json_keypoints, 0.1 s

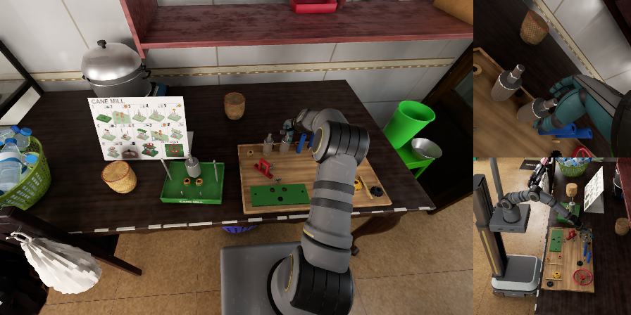R 642 -118 875, 0 0 -100, 100 0 0, 61, tips 13 2 104, 18 76 105, 3 76 105. Base. Camera 15 153 1543, 61 -4 -79, -7 -100 0
{"arm": {"points": [641.3, -118.0, 995.1, 601.1, -118.1, 875.1, 681.9, -117.9, 875.2], "thumb": [12.8, 2.5, 104.2], "index": [18.0, 75.6, 105.3], "middle": [3.2, 76.0, 105.2]}, "base": [0.0, 0.0, 0.000]}

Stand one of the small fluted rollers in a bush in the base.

{"arm": {"points": [641.5, -118.8, 992.5, 601.3, -119.8, 872.5, 681.7, -119.2, 872.5], "thumb": [12.6, 2.4, 104.1], "index": [17.5, 76.0, 105.3], "middle": [3.1, 75.8, 105.2]}, "base": [0.1, 0.1, 0.000]}
